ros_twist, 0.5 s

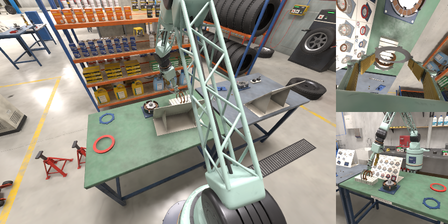R 918 -215 1073, 15 -32 -94, 98 16 10, 127. Base. Camera 56 179 1712, 66 -27 -71, -38 -93 0

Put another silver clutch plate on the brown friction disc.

twist: {linear: {x: 0.012, y: 0.222, z: -0.040}, angular: {x: -0.59, y: 0.00, z: 0.00}}
gripper: {position: 0.120}
cmd_vel: {linear: {x: 0.000, y: 0.000}, angular: {z: 0.000}}
